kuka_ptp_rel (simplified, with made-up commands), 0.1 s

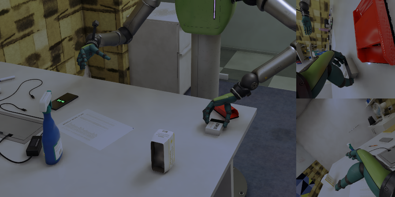R joints -7 37 15 108 87 -29 31, 549 -344 277, 53 83 -19, 85 -51 15, 96, tips 15 -12 123, 21 106 124, 4 106 125, -13 107 122, -28 104 102. L joints 51 57 -92 102 64 -10 -59, 498 171 27, 63 -6 -78, 8 100 -1, 61, tips 16 -8 124, 21 -83 125, 4 -84 125, -12 -78 122, -28 -79 109. Camera 2075 488 984, -82 -33 -46, -35 94 -4

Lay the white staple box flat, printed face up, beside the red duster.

L: GRIP(72.8)
L: SET_thumb({thumb_x -1.1, thumb_y 4.5, thumb_z 0.0})
L: SET_index({index_x 0.0, index_y -5.6, index_z 0.0})
L: SET_middle({middle_x 0.0, middle_y -5.9, middle_z 0.0})
L: SET_ring({ring_x 0.0, ring_y -10.9, ring_z 0.0})
L: SET_little({little_x 1.0, little_y -7.0, little_z 0.0})
